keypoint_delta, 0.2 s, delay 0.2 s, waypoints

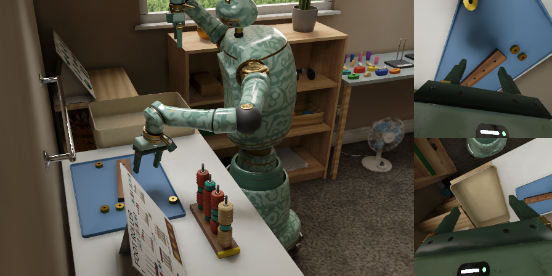R -118 522 1848, -1 100 0, 16 1 -99, 110. L -203 813 1309, -23 97 6, -75 -13 -65, 71. Base. Camera 933, 0 47 88, 100 -1 0

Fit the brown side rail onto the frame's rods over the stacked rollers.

R499500501503501498501499498 L435526546515511516544501474 B500500500
